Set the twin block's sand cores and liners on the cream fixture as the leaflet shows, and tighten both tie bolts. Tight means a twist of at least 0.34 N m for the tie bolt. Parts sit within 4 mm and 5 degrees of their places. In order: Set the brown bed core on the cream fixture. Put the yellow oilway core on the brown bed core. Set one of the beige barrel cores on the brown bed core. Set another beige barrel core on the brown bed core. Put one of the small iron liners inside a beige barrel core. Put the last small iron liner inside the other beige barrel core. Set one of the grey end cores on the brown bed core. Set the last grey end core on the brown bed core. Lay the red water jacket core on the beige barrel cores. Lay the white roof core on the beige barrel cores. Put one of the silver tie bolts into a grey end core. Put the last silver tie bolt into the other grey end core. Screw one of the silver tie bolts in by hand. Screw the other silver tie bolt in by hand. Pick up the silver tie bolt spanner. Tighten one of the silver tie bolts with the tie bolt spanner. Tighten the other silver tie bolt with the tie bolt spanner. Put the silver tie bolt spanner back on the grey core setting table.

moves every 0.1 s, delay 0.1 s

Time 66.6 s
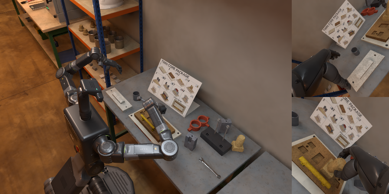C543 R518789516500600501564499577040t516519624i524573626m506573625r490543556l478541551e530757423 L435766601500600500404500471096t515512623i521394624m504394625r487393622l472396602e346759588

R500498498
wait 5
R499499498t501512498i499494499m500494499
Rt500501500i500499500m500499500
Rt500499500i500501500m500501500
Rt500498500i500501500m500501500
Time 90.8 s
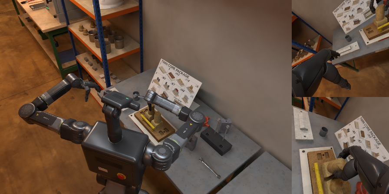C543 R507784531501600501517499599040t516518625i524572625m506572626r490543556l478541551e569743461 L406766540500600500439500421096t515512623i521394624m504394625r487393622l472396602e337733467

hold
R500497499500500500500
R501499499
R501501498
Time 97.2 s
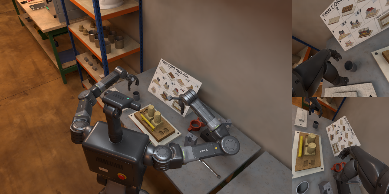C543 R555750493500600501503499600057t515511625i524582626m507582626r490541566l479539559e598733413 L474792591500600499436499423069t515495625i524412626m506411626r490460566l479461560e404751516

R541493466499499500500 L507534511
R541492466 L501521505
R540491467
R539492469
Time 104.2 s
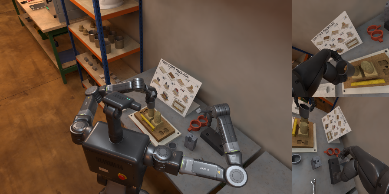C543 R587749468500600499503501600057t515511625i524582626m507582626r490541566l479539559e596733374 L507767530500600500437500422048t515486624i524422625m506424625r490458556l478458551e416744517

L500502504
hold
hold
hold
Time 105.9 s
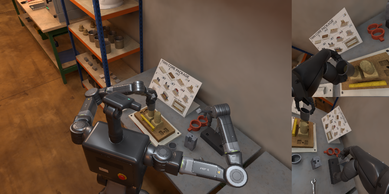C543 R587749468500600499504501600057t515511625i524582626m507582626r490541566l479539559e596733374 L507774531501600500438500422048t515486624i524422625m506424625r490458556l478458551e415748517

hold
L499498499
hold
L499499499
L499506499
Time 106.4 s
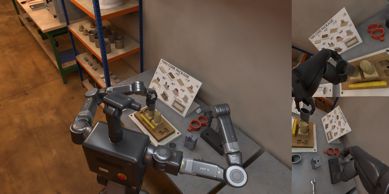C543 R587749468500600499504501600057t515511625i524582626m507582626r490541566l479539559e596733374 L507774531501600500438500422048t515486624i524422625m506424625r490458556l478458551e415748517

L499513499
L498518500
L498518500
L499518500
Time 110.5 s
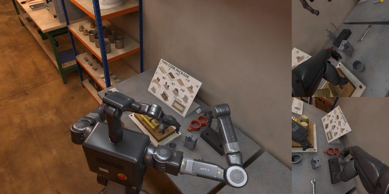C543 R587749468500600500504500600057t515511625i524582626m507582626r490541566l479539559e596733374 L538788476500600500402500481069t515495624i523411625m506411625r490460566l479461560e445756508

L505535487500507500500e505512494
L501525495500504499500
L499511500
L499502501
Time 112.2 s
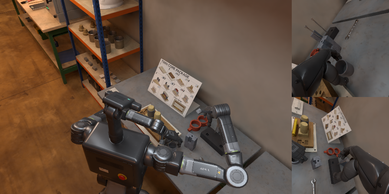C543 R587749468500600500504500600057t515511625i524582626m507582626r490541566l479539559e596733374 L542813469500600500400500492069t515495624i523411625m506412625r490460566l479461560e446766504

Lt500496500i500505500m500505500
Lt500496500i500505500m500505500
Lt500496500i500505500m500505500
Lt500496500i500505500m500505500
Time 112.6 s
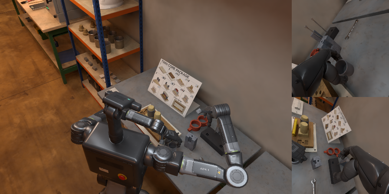C543 R587749468500600500504500600057t515511625i524582626m507582626r490541566l479539559e596733374 L542813469500600500400500492057t515489624i523418625m506418625r490460566l479461560e446766504

Lt500496500i501500500m500505500
Lt500499500i501500500m500501500
Lt500493499i500503499m500502499r500499499l500500499
Lt501486498i499507499m500506498r500500497l500500497
Lt501482497i499509499m500508498l501500497
Lt501484498r500500497
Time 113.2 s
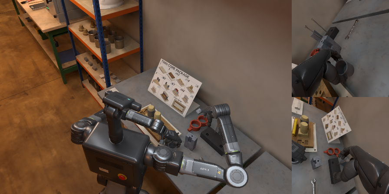C543 R587749468500600500504500600057t515511625i524582626m507582626r490541566l479539559e596733374 L542813469500600500400500492050t515486624i524421625m506421625r490460564l479461558e446766504

Lt501483497i499510499m500510498r500500497l501499497
L499493500r500500497
L499483500r500500497
L498469502500499500500t501482497i499509499r500500497l500500498
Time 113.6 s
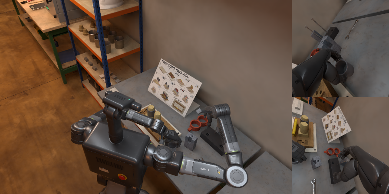C543 R587749468500600500504500600057t515511625i524582626m507582626r490541566l479539559e596733374 L541812469500600500400500492049t515486624i524422625m506422625r491460561l479460555e446766504

L497456505500498500500e504472508
L495449510500497500500r500499497l500500498e501457513
L493448515500496500500e498455513
L490449520500495500500e493463511
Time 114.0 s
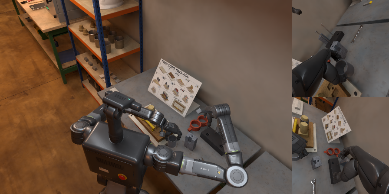C543 R587749468500600500504500600057t515511625i524582626m507582626r490541566l479539559e596732374 L540794472500600500401500489049t515486624i524422625m506422625r491460558l479460553e447755508

L487451524500495500500r499499499l500499499e489471509
L485453528500494500500e485474509
L483457530500492500500e484476508
L481462533500489500500r500498499l500499499e483478507
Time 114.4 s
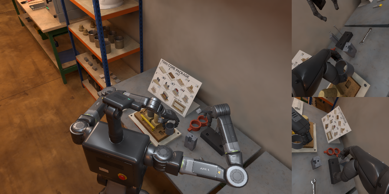C543 R587749468500600500504500600057t515511625i524582626m507582626r490541566l479539559e596732374 L535775483500600500402500481049t515486624i524422625m506422625r490459557l479459552e441741512

L479468537500486500500
L477477542500483500500
L476487546500482500500
L476495546500483500500e480503504
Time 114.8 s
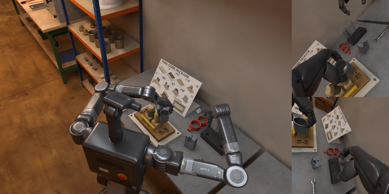C543 R587749468500600500504500600057t515511625i524582626m507582626r490541566l479539559e596733374 L527764499500600500408500460049t515486624i524422625m506422625r490457556l478458551e432734516

L478499541500485500500
L482504531500488500500
L487509518500492501500
L493510508500496501500
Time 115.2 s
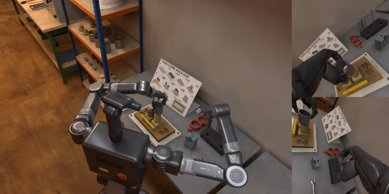C543 R587749468500600499504501600057t515511625i524582626m507582626r490541566l479539559e596732374 L519765515501600500418500443049t515486624i524422625m506422625r490457556l478458551e423736517

hold
hold
hold
L498498499
L499500499500500499500
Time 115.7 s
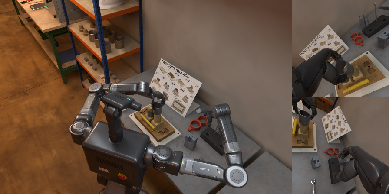C543 R587749468500600499504501600057t515511625i524582626m507582626r490541566l479539559e596732374 L518767516500600499419499441049t515486624i524422625m506422625r490457556l478458551e422738517

L500503500
L500504500500499499500
L499504499t500482497
L499504499
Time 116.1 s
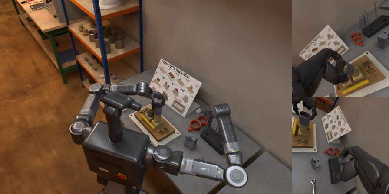C543 R587749468500600499504501600057t515511625i524582626m507582626r490541566l479539559e596732374 L518769516501600500419500441049t515486624i524422625m506422625r490457556l478458551e422739517

L499504499
L499503500
L498503499
L498503500
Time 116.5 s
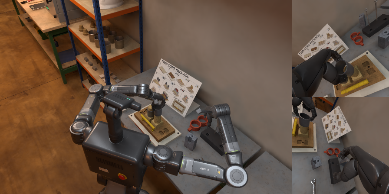C543 R587749468500600499504501600057t515511625i524582626m507582626r490541566l479539559e596732374 L518771516501600499420500440049t515486624i524422625m506422625r490457556l478458551e422740517

L499504499
L499504499
L499503499
L498501500
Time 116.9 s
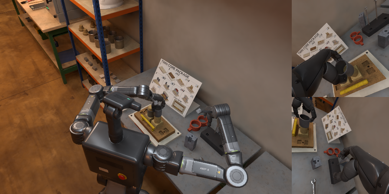C543 R587749468500600500504500600057t515511625i524582626m507582626r490541566l479539559e596732374 L518773516501600499420500440049t515486624i524422625m506422625r490457556l478458551e422741517

hold
hold
hold
L499506499
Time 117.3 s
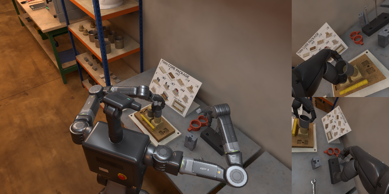C543 R587749468500600499504501600057t515511625i524582626m507582626r490541566l479539559e596732374 L518774516501600499420500440049t515486624i524422625m506422625r490457556l478458551e421742517

L499514499
L499518499499500500500
L499517500
L498518500
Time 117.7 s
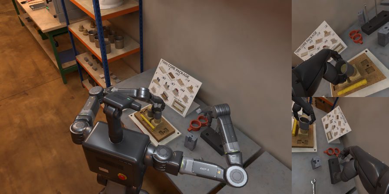C543 R587749468500600500504500600057t515511625i524582626m507582626r490541566l479539559e596732374 L518779516501600499420500440049t515486624i524422625m506422625r490457556l478458551e421745517

L498518500
L499517499e498507499
L499513499
L499510499
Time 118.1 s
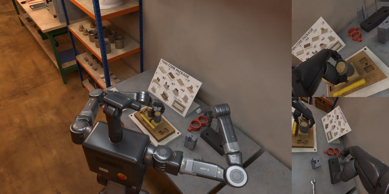C543 R587749468500600500504500600057t515511625i524582626m507582626r490541566l479539559e596732374 L518787516501600499420500441049t515486624i524422625m506422625r490457556l478458551e420749516

L499506499
L499502499
hold
hold
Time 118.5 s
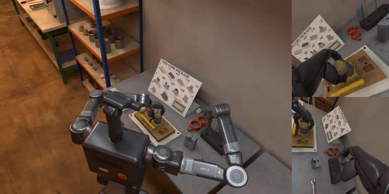C543 R587749468500600500504500600057t515511625i524582626m507582626r490541566l479539559e596732374 L518791516501600499420500440049t515486624i524422625m506422625r490457556l478458551e420751516

L499500500500501500500t501491499i500504499m500505499
Lt501500500i500501500m500501500
Lt500501500i500499500m500499500
Lt500501500i500498500m500498500
Lt500501500i500497500m500497500
Lt500502500i500497500m500497500
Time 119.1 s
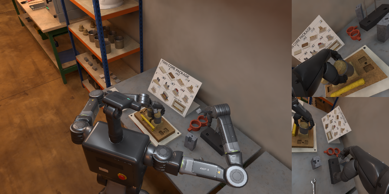C543 R587749468500600500504500600057t515511625i524582626m507582626r490541566l479539559e596732374 L518791516501600499419500441054t515488624i524420625m506420625r490457556l478458551e420751516

Lt500507500i500493500m500493500r500501504l500501503
Lt500506500
Lt500504500r500502507l501502506
Lr500500504l500501504
Lr500499503l500500503
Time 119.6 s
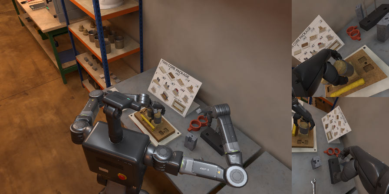C543 R587749468500600500504500600057t515511625i524582626m507582626r490541566l479539559e596732374 L518791516501600499419500441066t515494624i524413625m506413625r490458560l478460554e420751516

Lr500500502l500500502
R501495502t500502500i500499500m500498500 L499494500
R504489505500501500500t500509499i500495499m499495499r500500499l500500499 L499484500
R512489511t500503500i500498500m500498500r500499500l500499500 L497475500500499500500r500501501l500500501
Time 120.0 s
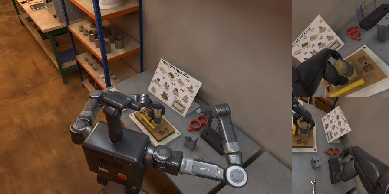C543 R588749468500600499504501600056t515511625i524582626m507582626r490541566l479539559e596732374 L518790516501600499419500441066t515494624i524413625m506413625r490459564l478460558e420751516

R523496520500501500500t500499500i500501500 L494470501r500501501
R532506527t500497500i500502500m500502500r500500501l500500501 L485467504500497500500r500501502
R536512530500499500500t500498500 L472465508500495500500l501500501
R537516531 L460465510500494500500e468480503
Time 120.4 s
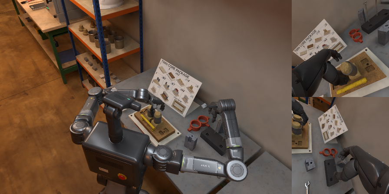C543 R597747476499600499505501600052t515513624i524581625m507580626r490540566l479539559e598733383 L516779516501600499420500439066t515494624i524413625m506413625r490460565l478460559e419745517

R536516532501499499500 L453468511500494500500e460481501
R536517532e502504529 L450470511500494500500
R535518531e501501532 L449474511500495500500
R535520530500501499500 L448477510500495501500
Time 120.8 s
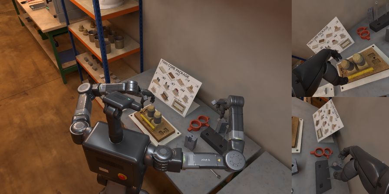C543 R613754490499600500503501600053t515513624i524581625m506581625r490540566l479539560e600735396 L498766521502600499426501433067t515494624i524413625m506413625r490460566l479461559e403738517

R534524529 L447481509499495501500
R532529527501501499500 L446484508499495501500
R530534525 L444486508500495500500
R524538519 L444489507500496500500
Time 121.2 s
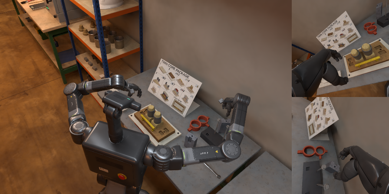C543 R627765502499600499504501600053t515513624i524581625m506581625r490540566l479539560e599737410 L476757525501600499431500427067t515494624i524413625m506413625r490460566l479461560e383735512

R518543514 L442492507500496501500
R512541509 L443494507500496501500
R506535505 L444495507500495501500
R502523501 L444495508500496500500
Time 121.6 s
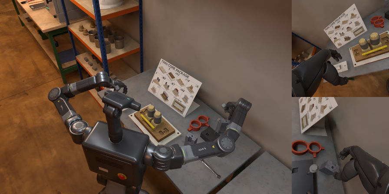C543 R636782509499600500504500600053t515513624i524581625m506581625r490540566l479539560e596743420 L453754528501600500436500423067t515494624i524413625m506413625r490460566l479461560e363735501

L443495508500497500500
R499501499 L442493508500498500500
L444490507
L445488507500500501500
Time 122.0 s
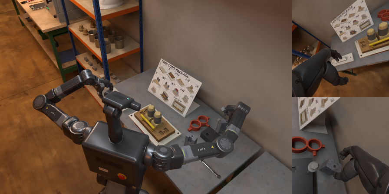C543 R636789509499600500504500600053t515513624i524581625m506581625r490540566l479539560e596746421 L430752532501600500440501420067t515494624i524413625m506413625r490460566l479461560e347735485

L448487506500501501500
L457492505
L471501503500501500500
L484505502
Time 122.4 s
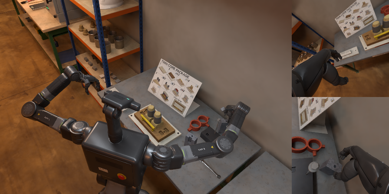C543 R636789509500600500504500600053t515513624i524581625m506581625r490540566l479539560e596746421 L408748534501600500439500421067t515494624i524413625m506413625r490460566l479461560e339733471

hold
hold
hold
hold
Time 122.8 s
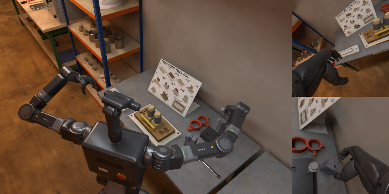C543 R636789509500600500504500600053t515513624i524581625m506581625r490540566l479539560e596746421 L404749535501600500439500421067t515494624i524413625m506413625r490460566l479461560e337733468

hold
R501499500 L501500499
hold
hold
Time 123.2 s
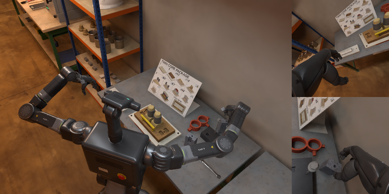C543 R637789510500600500504500600053t515513624i524581625m506581625r490540566l479539560e596746421 L405749535500600500439500421067t515494624i524413625m506413625r490460566l479461560e337733468

hold
R499507500
R498514500
R499518500
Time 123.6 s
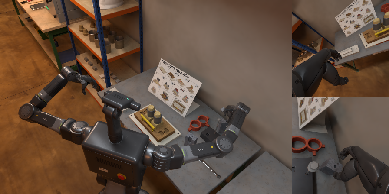C543 R636791510500600500504500600053t515513624i524581625m506581625r490540566l479539560e595746421 L405749535500600500439500421067t515494624i524413625m506413625r490460566l479461560e337733468

R500518500
R500517500
R499515500
R499509499
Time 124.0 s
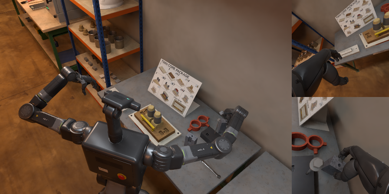C543 R636798510500600500504500600053t515513624i524581625m506581625r490540566l479539560e595749422 L405749535500600500439500421067t515494624i524413625m506413625r490460566l479461560e337733468

hold
R500499499
Rt500503500i500497500m500497500
Rt500505500i500495500m500495500
Rt500505500
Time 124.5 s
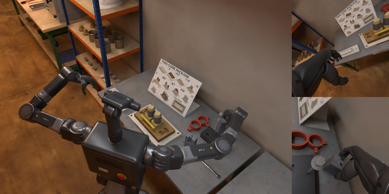C543 R636800510500600500504500600050t515514624i524579625m506580625r490540566l479539560e595750422 L405749535500600500439500421067t515494624i524413625m506413625r490460566l479461560e337733468

Rt500505500i500495500m500495500
Rt500504500i500495500m500495500
Rt500504500m500495500
Rt500504500i500496500m500495500
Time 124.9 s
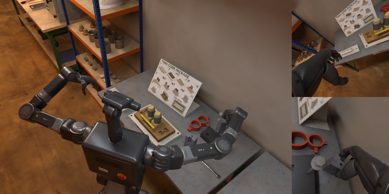C543 R636800510500600500504500600039t515519624i524573625m506573625r490540566l479539560e595750422 L405749535500600500439500421067t515494624i524413625m506413625r490460566l479461560e337733468

Rt500499500i500501500m501500500
Rt500508499i500497500m500497499r500500499l500500499
Rt501516497i499493499m500493498r500500497l501500497
Rt502522495i499489498m499490497
Rr500500497
R500499500t502522494i499488497m499489496r500500497l501500497
hold
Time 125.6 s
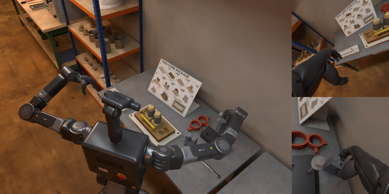C543 R636800510500600500504500600034t515522624i523571625m506571625r490540563l479539557e595750422 L405749535500600500439500421067t515494624i524413625m506413625r490460566l479461560e337733468

Rr500500497
Ri499489498m499489497r500500497l500500498
R500493500e501494499
R499482501r500501497l500500498
R495469504500498499500
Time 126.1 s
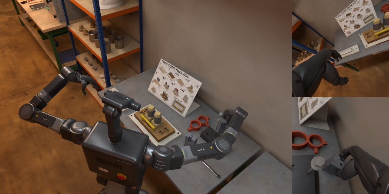C543 R636799510500600500504500600034t515522624i523571626m506571625r491540559l479539553e595750422 L405749535500600500439500421067t515494624i524413625m506413625r490460566l479461560e337733468

R487457510500495500500
R476456515500492500500r499501499l500501499
R465463517500489500500
R456476514500488500500
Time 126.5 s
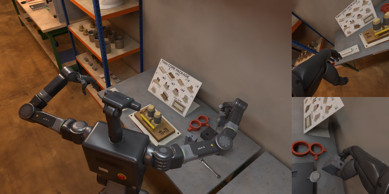C543 R629784515500600500496500600034t515522624i523571626m506571625r490541557l479540552e595744424 L405749535500600500439500421067t515494624i524413625m506413625r490460566l479461560e337733468

R449485508500488500500r500501499l500501499e503497493
R445493501500488500500
R444497496500488501500
R444499494500489501500
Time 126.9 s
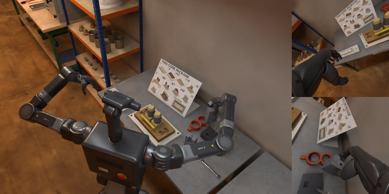C543 R608780518501600500478500598034t515522624i523571626m506571625r490542556l478541551e596743422 L405750535500600500439500421067t515494624i524413625m506413625r490460566l479461560e337733468

R444499493500489501500
R444499492500489501500
R444498491500490501500e501501493
R445498489500491500500e501499495
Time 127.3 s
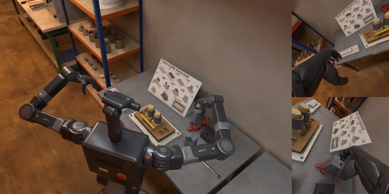C543 R585780515500600500463500593034t515522624i523571626m506571625r490542556l478541551e597745417 L405749535500600500439500421067t515494624i524413625m506413625r490460566l479461560e337733468

R445498488500491500500e501498497
R445498487500491501500
R445496487500492501500
R445497486500493501500
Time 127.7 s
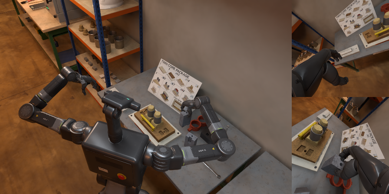C543 R562780510500600500452500588034t515522624i523571626m506571625r490542556l478541551e597745416 L405750535500600500439500421067t515494624i524413625m506413625r490460566l479461560e337733468

R446498485500494501500
R448500485500495500500
R449502484500495500500
R457506486500496501500t501522494r500501499l500501500
